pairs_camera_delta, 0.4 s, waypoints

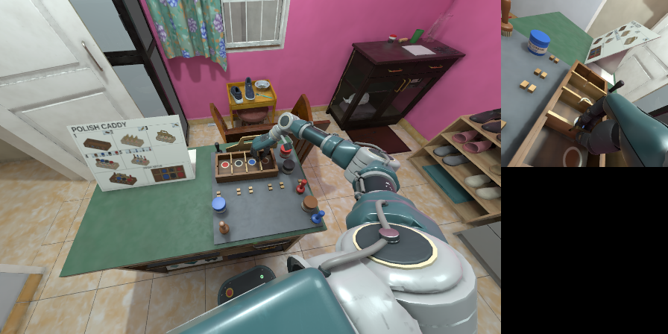R 43 -42 797, -4 60 80, -100 1 -6, 0, tips 15 39 125, 25 54 126, 6 55 125, -10 43 56, -22 41 51. Base. Head -22 55. Camera 701, 0 -57 -82

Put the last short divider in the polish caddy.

position x=+0 y=+3 z=+5 rotation rx=+0.1 ry=+0.0 rz=+0.0 grip=-1 thumb thumb_x=+2 thumb_y=+10 thumb_z=-3 index index_x=-1 index_y=-5 index_z=-2 middle middle_x=+0 middle_y=-5 middle_z=-2 ring ring_x=+0 ring_y=+0 ring_z=+0 little little_x=+1 little_y=-1 little_z=+1 | head pan=+0.1 tilt=+0.0
